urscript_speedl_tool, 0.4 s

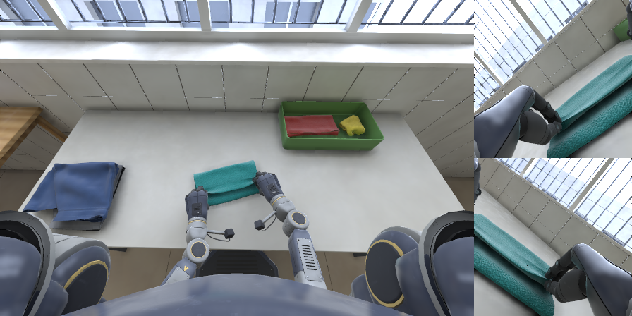R 80 667 304, -25 80 55, -32 -60 73, 0, tips 16 39 124, 22 53 126, 4 51 126, -13 47 122, -28 49 109. L -129 667 247, -7 80 60, 10 60 -79, 0, tips 16 -40 124, 21 -47 125, 6 -52 126, -12 -47 121, -27 -49 110. Base. Head 0 58. Camera 1487, 0 85 53, 100 0 0

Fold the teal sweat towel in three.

speedl(in_tool([0.000, 0.009, -0.008, 0.00, 0.00, 0.00]), a=5) # right
rq_move(135) # right
set_thumb([-0.011, -0.148, 0.043]) # right
set_index([0.007, 0.115, 0.025]) # right
set_middle([-0.001, 0.086, 0.013]) # right
set_ring([-0.001, 0.078, 0.003]) # right
set_little([-0.001, 0.076, 0.003]) # right
speedl(in_tool([-0.001, -0.007, -0.011, 0.00, 0.00, 0.00]), a=5) # left
rq_move(137) # left
set_thumb([-0.009, 0.137, 0.038]) # left
set_index([0.006, -0.119, 0.022]) # left
set_middle([-0.002, -0.091, 0.015]) # left
set_ring([-0.002, -0.087, 0.003]) # left
set_little([-0.003, -0.078, 0.002]) # left
set_base([0.000, 0.000, 0.000])
set_head([0.00, 0.00])
